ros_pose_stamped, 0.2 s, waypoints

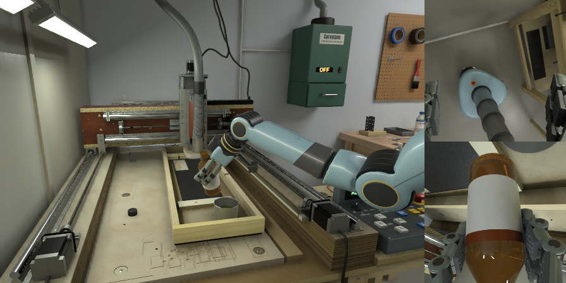R 671 -453 1018, 65 -16 -74, -20 91 -37, 52. L 294 326 1327, 35 -8 -93, 44 -86 24, 104. Camera 256 210 1319, 49 -83 -25, -86 -51 1
right_pose: {position: {x: 0.6714, y: -0.4530, z: 1.0177}, orientation: {x: -0.160, y: 0.919, z: -0.146, w: 0.330}}
right_gripper: {position: 0.0522}
left_pose: {position: {x: 0.2940, y: 0.3264, z: 1.3269}, orientation: {x: 0.951, y: 0.248, z: 0.164, w: 0.084}}
left_gripper: {position: 0.1040}

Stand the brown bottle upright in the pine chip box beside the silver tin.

right_pose: {position: {x: 0.6742, y: -0.4281, z: 1.0177}, orientation: {x: -0.016, y: 0.935, z: -0.093, w: 0.343}}
right_gripper: {position: 0.0489}
left_pose: {position: {x: 0.2942, y: 0.3266, z: 1.3260}, orientation: {x: 0.951, y: 0.247, z: 0.164, w: 0.084}}
